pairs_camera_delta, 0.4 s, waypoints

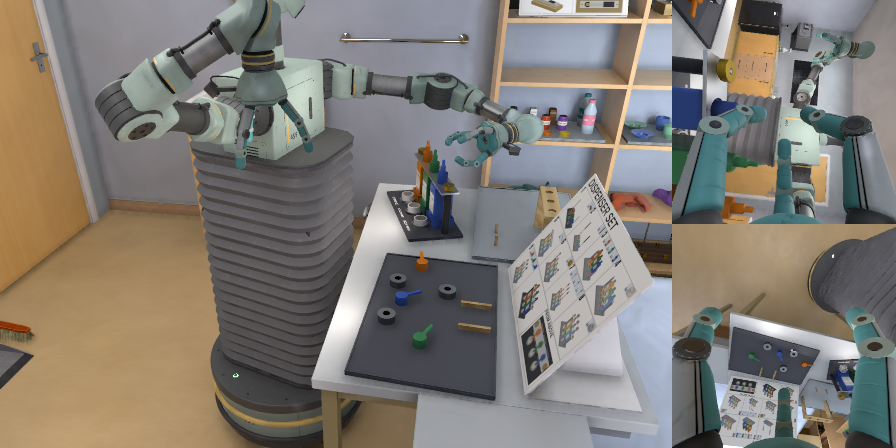R -135 -148 1056, 2 88 47, 46 -43 78, 142, tips 0 -82 147, 71 41 147, -71 41 147. L 319 -202 1436, -89 27 -36, 21 -46 -86, 45, tips 0 30 146, 27 -16 147, -27 -15 147. Base. Camera 1537, -2 -88 -47

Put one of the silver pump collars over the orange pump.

R: position x=+0 y=+0 z=+0 rotation rx=+0.0 ry=+0.0 rz=+0.1 thumb thumb_x=+0 thumb_y=+0 thumb_z=+0 | L: position x=+40 y=-14 z=+15 rotation rx=+11.5 ry=+10.8 rz=-20.5 grip=-1 thumb thumb_x=+0 thumb_y=-1 thumb_z=+0 index index_x=+0 index_y=+0 index_z=+0 middle middle_x=+0 middle_y=+0 middle_z=+0 | base forward=+0 left=+0 turn_left=+0.0
